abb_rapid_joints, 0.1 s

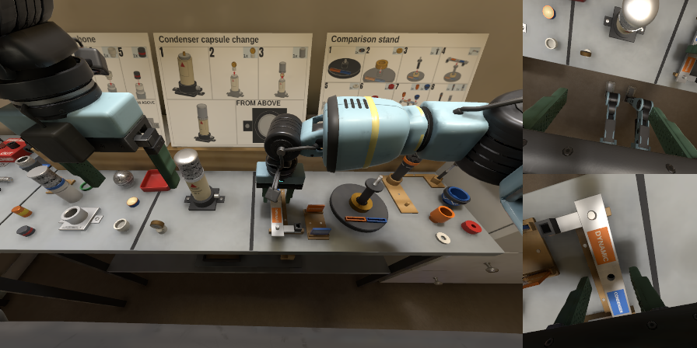R joints 129 18 -105 97 -85 76 79, 492 -36 50, -1 1 -100, 2 100 1, 52. L joints 152 50 -90 124 -62 97 -104, 383 200 262, 0 0 -100, 0 -100 0, 110. Torso joints 328. Base. Head 1 49. Camera 218 2 465, 66 1 -75, 2 -100 0
T_ROB_R: MoveAbsJ [128.7,17.5,-105.0,97.0,-85.0,76.0,79.0], vmax, fine, tool0;
T_ROB_R: g_MoveTo 51.9;
T_ROB_L: MoveAbsJ [151.5,49.9,-90.2,124.1,-61.8,97.3,-104.0], vmax, fine, tool0;
T_ROB_L: g_MoveTo 110.0;
Set_torso [327.7];
Set_base [0.0,0.0,0.0];
Set_head [1.1,48.8];

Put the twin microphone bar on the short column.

T_ROB_R: MoveAbsJ [128.5,17.2,-105.1,96.8,-85.5,75.7,78.4], vmax, fine, tool0;
Set_head [1.2,48.7];
